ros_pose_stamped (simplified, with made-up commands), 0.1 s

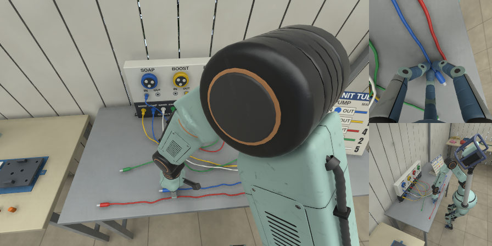R 293 218 16, 2 0 -100, -49 87 -1, 6, tips 0 -9 148, 11 6 148, -9 5 148. Base. Head -6 49. Camera 49 201 676, 66 -7 -75, -10 -99 0
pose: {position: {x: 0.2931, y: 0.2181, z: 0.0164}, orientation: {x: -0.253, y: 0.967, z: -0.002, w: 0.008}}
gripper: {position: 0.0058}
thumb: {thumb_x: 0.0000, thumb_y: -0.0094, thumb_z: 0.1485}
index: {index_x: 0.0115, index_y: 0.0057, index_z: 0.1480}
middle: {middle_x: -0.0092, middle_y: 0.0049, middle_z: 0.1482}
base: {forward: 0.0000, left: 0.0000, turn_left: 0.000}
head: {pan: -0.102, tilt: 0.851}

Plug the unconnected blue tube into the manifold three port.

pose: {position: {x: 0.2923, y: 0.2202, z: 0.0144}, orientation: {x: -0.253, y: 0.967, z: 0.000, w: 0.007}}
gripper: {position: 0.0000}
thumb: {thumb_x: 0.0000, thumb_y: -0.0078, thumb_z: 0.1469}
index: {index_x: 0.0097, index_y: 0.0058, index_z: 0.1465}
middle: {middle_x: -0.0012, middle_y: 0.0009, middle_z: 0.1462}
